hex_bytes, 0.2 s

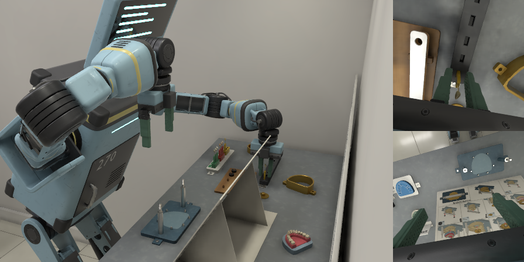R -95 358 941, 0 100 0, 39 0 92, 110. L 257 652 1316, 0 100 1, 93 0 -38, 22. Base. Camera 693, 0 35 94, 100 0 0

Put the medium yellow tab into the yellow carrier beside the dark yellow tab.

80080080080080080000080080080280080081BFFF800800800
